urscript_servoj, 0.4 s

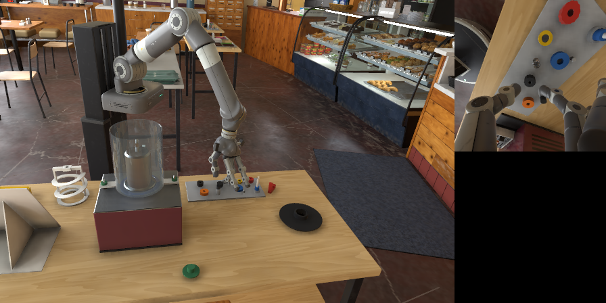R joints 17 48 -6 97 -20 44 10, 569 -252 63, -9 -15 -99, 81 -59 1, 36, tips 0 -31 176, 30 125 157, 0 28 178, -30 124 158. Torso joints 773. Base. Camera 800 -1384 787, -16 87 -47, 97 21 6
servoj([0.2948, 0.8319, -0.1096, 1.6890, -0.3433, 0.7651, 0.1767])
rq_move(195)
set_thumb([0.000, -0.031, 0.176])
set_index([0.030, 0.125, 0.157])
set_middle([0.000, 0.028, 0.178])
set_ring([-0.030, 0.124, 0.158])
set_torso([0.773])
set_base([0.000, 0.000, 0.0000])

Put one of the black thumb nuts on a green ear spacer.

servoj([0.2963, 0.8793, -0.1100, 1.6744, -0.3327, 0.7269, 0.1926])
set_middle([0.000, 0.029, 0.178])
set_ring([-0.030, 0.126, 0.157])
set_base([0.000, 0.000, 0.0002])
